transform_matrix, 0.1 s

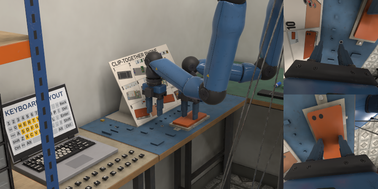R 344 31 31, 1 0 -100, -100 3 -1, 44. L 452 140 61, 0 0 -100, -100 1 0, 44. Base. Camera -528 1428 706, 60 -73 -33, -78 -62 -3
right matrix: -0.032 -0.999 0.006 0.344 -0.999 0.032 0.004 0.031 -0.004 -0.005 -1.000 0.031; gripper: 0.044
left matrix: -0.006 -1.000 0.002 0.452 -1.000 0.006 0.001 0.140 -0.001 -0.002 -1.000 0.061; gripper: 0.044
base: 0.000 0.000 0.000

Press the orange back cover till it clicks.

right matrix: -0.032 -0.999 0.002 0.343 -0.999 0.032 0.002 0.031 -0.002 -0.002 -1.000 0.018
left matrix: -0.006 -1.000 0.001 0.453 -1.000 0.006 0.001 0.140 -0.001 -0.001 -1.000 0.060
